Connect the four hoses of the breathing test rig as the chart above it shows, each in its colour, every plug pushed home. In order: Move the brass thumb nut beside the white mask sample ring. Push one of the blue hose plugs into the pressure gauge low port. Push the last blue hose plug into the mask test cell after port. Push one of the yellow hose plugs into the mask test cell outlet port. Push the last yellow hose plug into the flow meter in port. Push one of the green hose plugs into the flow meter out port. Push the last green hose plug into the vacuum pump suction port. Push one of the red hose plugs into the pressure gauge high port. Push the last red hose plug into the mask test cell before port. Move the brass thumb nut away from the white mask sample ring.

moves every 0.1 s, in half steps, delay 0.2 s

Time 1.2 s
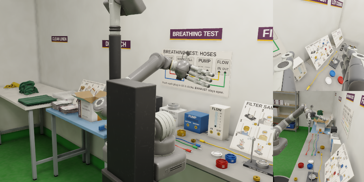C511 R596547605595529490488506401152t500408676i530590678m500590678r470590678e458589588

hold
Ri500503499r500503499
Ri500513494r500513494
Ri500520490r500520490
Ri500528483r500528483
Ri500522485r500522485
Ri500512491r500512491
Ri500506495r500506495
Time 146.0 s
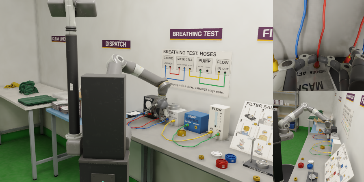C511 R544643719494597524428479566002t500484660i530602672m500509660r470602672e468536662

R494500494i500496502r500496502
hold
Rm500492496
R496500498i500499500r500499500
R498500498i500499500
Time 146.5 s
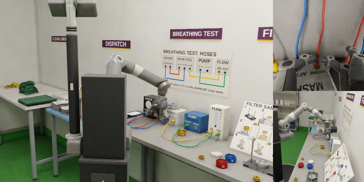C511 R543642719494597525428478566000t500485659i530596676m500509660r470596676e466536661

hold
Rt500503497i500508496m500497497r500508496
R500500500t500496499i500520489m500506499r500517491
Rt500492499i500519489m500512500r500523487
R498498502t500491500i500519487m500512501
Ri500514489m500508501r500515489
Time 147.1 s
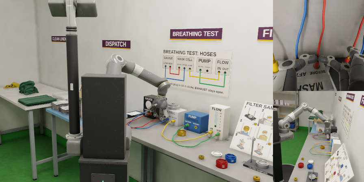C511 R543642719494597525428478566000t500485659i530599674m500509660r470599674e467536661

R498498502498500498500
R498494502t500497500
R498490502
R496482496t500499500
R496472490500498498500t500501500
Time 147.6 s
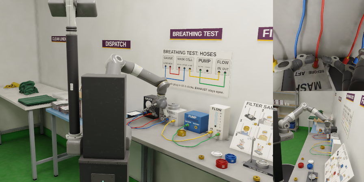C511 R543642719494597524428480566021t500477658i530624658m500521660r470623659e465536661

R498466474500494496500
R505468456502490496500
R515474434504486494500
R522480420504482490500
R528486409504478488500
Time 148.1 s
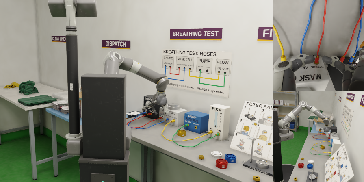C511 R543635714496597525425481563021t500477658i530624657m500521660r470623659e463530657

R530490401504476488500t500496500m500504500e507468472
R534492399504476488500t500491500m500509500r500502498e508472474
R532492399502478488500
R532494399498478488500
R532496399496476488500t500497500r500503497
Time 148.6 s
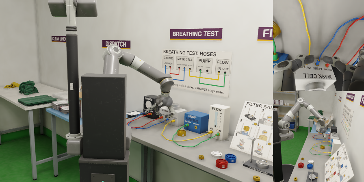C511 R550631688500596529411487544027t500474658i530624657m500524660r470623659e464520648

R532496399494478488500
R532496399492478488500
R532498401490478488500
R534498401490478488500e520498496
R532498401488478490500
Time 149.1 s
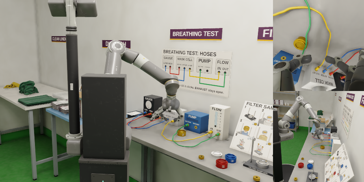C511 R558629663505596528404497526038t500468657i530624657m500530660r470623659e469515642

R532500401488478492500
R534502401486478496500
R534502401484478498500
R534504401484478498500
R532506401484478498500
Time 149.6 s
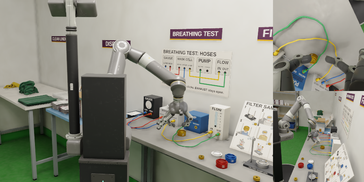C511 R568629632508598520400508502039t500468658i530624657m500530660r470622659e478514640

R532508403486478500500
R534512403488478502500
R534516401490478504500
R534520403490478508500e582528488
R534522403492478508500e586534486
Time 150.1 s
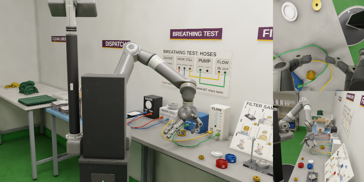C511 R577631604505599509403507478039t500468658i530624657m500530660r470622659e495517638

R532522407492478508500
R528520415494480508500
R523518430494484506500
R517512450496490504500
R509506470498494502500
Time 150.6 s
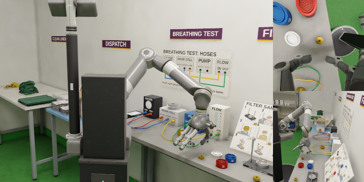C511 R585637578496600502409497458039t500468658i530624657m500530660r470622659e518525631

R504502486498496500500
R502500496
hold
R500500500
hold
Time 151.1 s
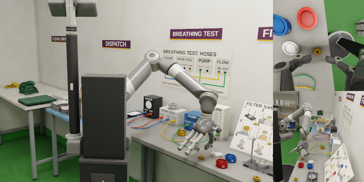C511 R587639570493600500412494452039t500468658i530624657m500530660r470622659e524528628

hold
R500512500
R498524500
R498536498
R500542498
R500538500
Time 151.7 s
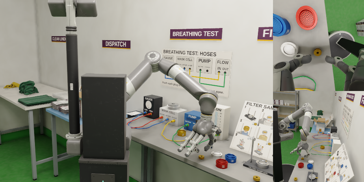C511 R587642570493600500412494452039t500468658i530624657m500530660r470622659e525529629

R500528500
R498520500
R500514500
hold
hold
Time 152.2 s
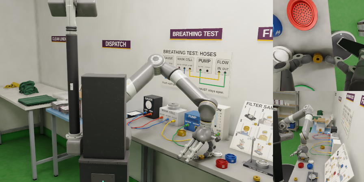C511 R587650570493600500412494452039t500468658i530624657m500530660r470622659e529534629

Rt500499501
Rt500505501m500495500r500502498
Rt500513501m500488500
Rt500512501m500488500
Rt500499500m500499499
Rt500497499i500498502m500498497r500502499
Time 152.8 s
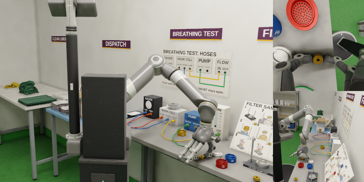C511 R588651570494600500412494452030t500472657i530624657m500526660r470622660e529534629

Rt500499498i500493506m500494495r500498502
Rt500501499r500493506
Rt500504499i500492506m500493498
Ri500492506r500492506
Ri500492506r500493505
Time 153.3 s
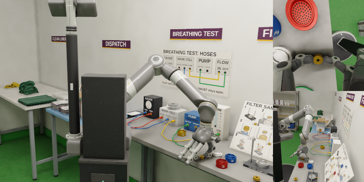C511 R587652570494600500412494452025t500474657i530621660m500522659r470621660e529534629

Rt500505499i500492505r500494505
Ri500492505m500493498r500493504
R498492500i500492505r500495503
R498480504i500492505r500499501
R496466518i500492504
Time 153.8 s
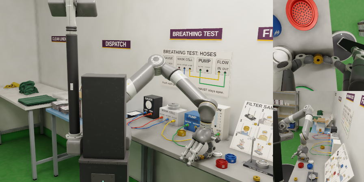C511 R587651570494600500412494452023t500475657i530607670m500521660r470609669e529534629

R493458534
R493464560
R494474582i500496501
R494488598
R496496604
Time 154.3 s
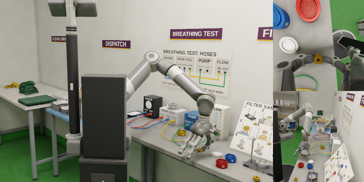C511 R586643577494600500412494452023t500475657i530597675m500522660r470606672e521529632

R498500606
R500502606
R500510594500500500500
R503518578
R505524554
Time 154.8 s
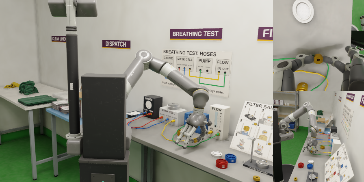C511 R586641603493600499412494452023t500475657i530594676m500522660r470606671e509528642

R505530532
R504530514e510522512
R502524504
R500518500
R500512500
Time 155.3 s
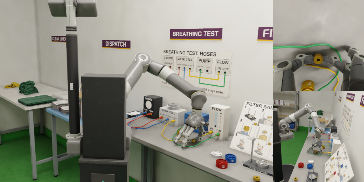C511 R587649619493600499412494453023t500475657i530594676m500521660r470606671e508533647

hold
R498510498
hold
hold
R498506500502500504500
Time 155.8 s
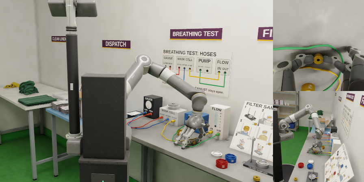C511 R587651620492600497412492452023t500475657i530597675m500521660r470606671e510536648

R498506498498500508500
R498504498500502506500
R498502498t500503499m500494498r500501499
R498502498502500498500t500501500i500501500m500498499
Rt500499501m500501500r500501500
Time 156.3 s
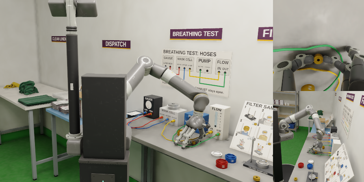C511 R587651619487599495413486453023t500475657i530595676m500522660r470606671e512537648

R500502500t500497501m500502500
Rt500496500i500499500m500503499
Rt500494500i500499500m500503499
Rt500491502i500515492m500507499r500510494
Rt500491502i500517491m500505500r500514490
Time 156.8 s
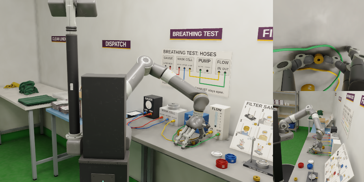C511 R587651619487599496413487453026t500475657i530596675m500524661r470605672e512537648

Rt500491502i500522487
Rt500492502i500515490r500510492
R500502500i500511491r500506495
R500496500t500495503r500504496
R500486500i500503497
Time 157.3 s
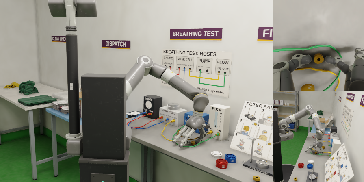C511 R587651619488599496413487453039t500467656i530617664m500530660r470619662e512537648

R498468498i500505496r500502498
R496454496500500498500t500503500r500505496
R488444492502502492500t500505499
R480436488504506484500i500501499r500503497
R472430481508508476500
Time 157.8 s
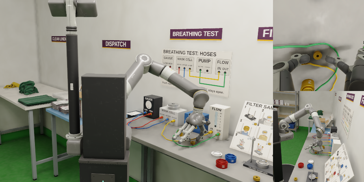C511 R587646619488599496413488453045t500462659i530622659m500530660r470621661e509533647

R464430477509508472500
R462434475509508472500
R464438477509508472500e403450470
R468442477508508474500e404470484
R468444477506508474500e408492504
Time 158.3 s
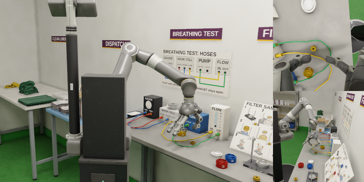C511 R579626614511599504410512459040t500467658i530625657m500530660r470625657e487516640

R468446479506508474500e410512522
R468442479508508474500e410520522
R472446481508506476500e418516512
R480462486504504482500e442510505
R488478492502504490500
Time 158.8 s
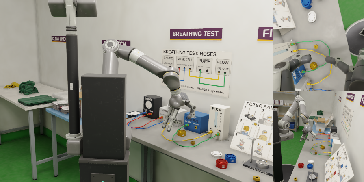C511 R571612609534593509412535467040t500467658i530625657m500530660r470625657e460514640

hold
R500498500
hold
hold
hold
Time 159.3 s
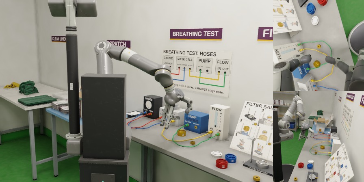C511 R568604606545588511416547472040t500467658i530625657m500530660r470625657e452515641

hold
hold
hold
hold
hold
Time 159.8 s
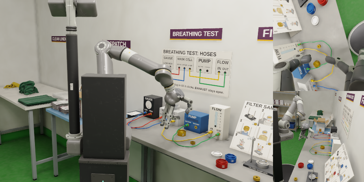C511 R568604606545588511416546472040t500467658i530625657m500530660r470625657e452515641

hold
hold
hold
hold
hold
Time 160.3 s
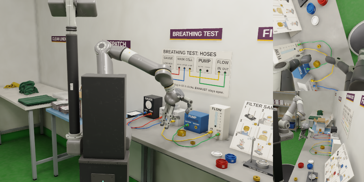C511 R568604606545588511416546471040t500467658i530625657m500530660r470625657e452515641

done
